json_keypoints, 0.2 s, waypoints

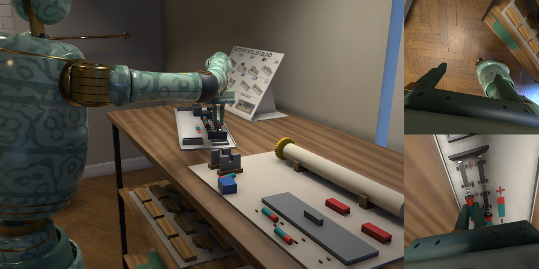R 653 -257 42, 0 0 -100, -67 74 -1, 13. L 361 381 128, 0 0 -100, 0 -100 0, 110. Base. Camera -546 -1059 442, 77 56 -30, 59 -81 -1
{"right": {"points": [653.1, -255.9, 162.0, 664.3, -268.6, 42.1, 642.5, -244.4, 41.9]}, "left": {"points": [361.1, 381.3, 248.2, 361.0, 316.4, 128.2, 361.1, 446.4, 128.3]}, "base": [0.0, 0.0, 0.000]}

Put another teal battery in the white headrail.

{"right": {"points": [653.7, -255.9, 155.4, 660.6, -263.9, 35.4, 647.3, -249.0, 35.3]}, "left": {"points": [361.1, 381.3, 248.2, 361.0, 316.4, 128.2, 361.0, 446.4, 128.3]}}
